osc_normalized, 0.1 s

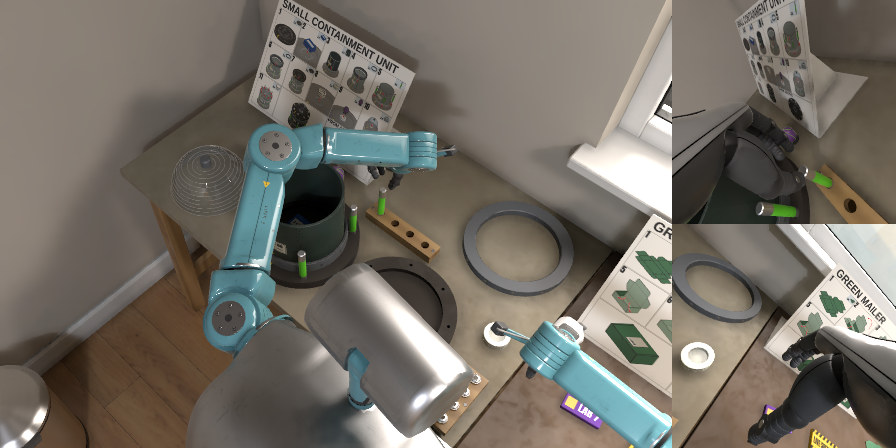R 496 -143 901, 0 1 -100, 100 -9 -1, 90, tips 15 -6 124, 21 99 125, 4 99 125. L 615 346 894, 0 0 -100, -22 -97 0, 28, tips 15 -25 124, 22 -68 125, 4 -68 125. Base. Camera -148 -201 2050, 42 39 -82, 67 -74 0

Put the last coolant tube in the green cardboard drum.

[0.000, 0.000, 0.000, 0.000, 0.000, 0.000, -0.86, 0.000, 0.000, 0.000, 0.000, 0.000, 0.000, 0.000, 0.000, 0.000, -0.004, -0.001, -0.063, 0.000, 0.000, 0.000, 0.42, 0.000, 0.000, 0.000, 0.000, 0.000, 0.000, 0.000, 0.000, 0.000, 0.000, 0.000, 0.000]
